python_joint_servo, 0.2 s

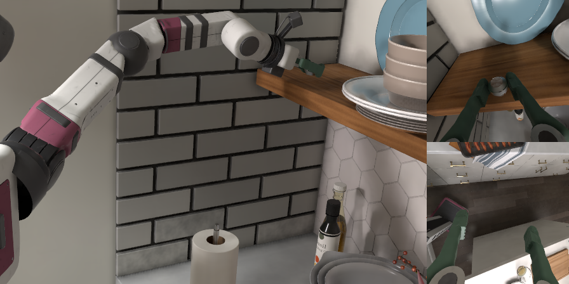R joints 44 119 122 -59 91 18, 290 -289 518, 43 -3 -90, 34 -92 19, 100. L joints -24 124 45 -65 27 17, 441 741 581, 60 73 -34, 77 -64 -1, 30. Torso joints 932. Camera 591 -571 863, -25 91 -34, 96 29 6
right.servo_j([0.765, 2.069, 2.132, -1.038, 1.591, 0.308])
right.gripper.move(0.100)
left.servo_j([-0.422, 2.170, 0.782, -1.127, 0.476, 0.291])
left.gripper.move(0.030)
torso.move(0.932)

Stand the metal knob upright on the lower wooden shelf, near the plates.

right.servo_j([0.759, 2.080, 2.133, -1.033, 1.581, 0.304])
left.servo_j([-0.416, 2.163, 0.784, -1.121, 0.471, 0.276])
left.gripper.move(0.020)
